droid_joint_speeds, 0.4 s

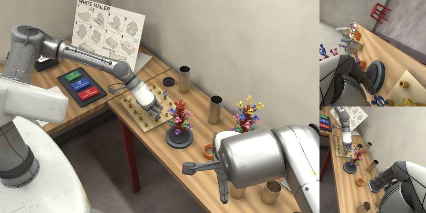R joints 80 96 -49 133 -71 64 -161, 388 -196 389, 0 0 -100, 71 70 0, 104, tips 9 -10 133, 25 112 135, 7 113 135, -11 113 131. L joints 53 79 -73 112 121 -29 -89, 579 287 59, 42 -16 -89, 16 98 -9, 13, tips 15 -30 135, 16 -72 135, 7 -47 80, -10 -43 71. Torso joints 721. Base. Camera 69 -405 960, 43 56 -71, 77 -64 -3

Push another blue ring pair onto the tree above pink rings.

[0.00, 0.00, 0.00, 0.00, 0.00, 0.00, 0.00, 0.00, 0.000, 0.000, 0.000, 0.000, 0.000, 0.000, 0.000, 0.000, 0.000, 0.000, 0.000, 0.000, 0.00, -0.03, -0.05, -0.04, 0.03, 0.04, -0.07, 0.87, 0.000, 0.000, 0.000, 0.000, 0.000, 0.000, 0.000, 0.000, 0.000, 0.000, 0.000, 0.000, 0.001, 0.000, 0.000, 0.000]
